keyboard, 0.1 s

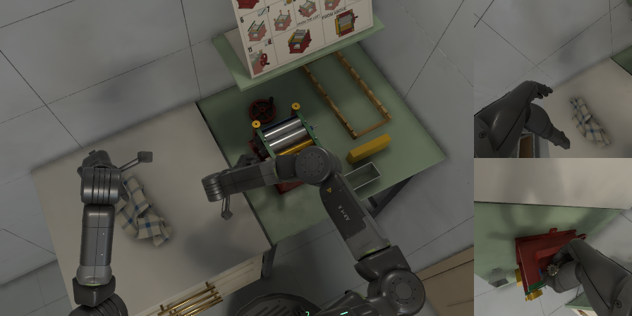R 64 1219 516, 96 17 23, -28 72 64, 13, tips 23 28 124, 15 68 125, 7 44 74, -10 40 66, -21 39 60. L -332 942 381, 0 100 0, 56 0 -83, 96, tips 15 12 123, 21 -106 124, 4 -106 125, -13 -107 122, -28 -104 102. Base. Camera 1329, -3 91 42, 100 3 0

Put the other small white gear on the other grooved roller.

R> k1 z5
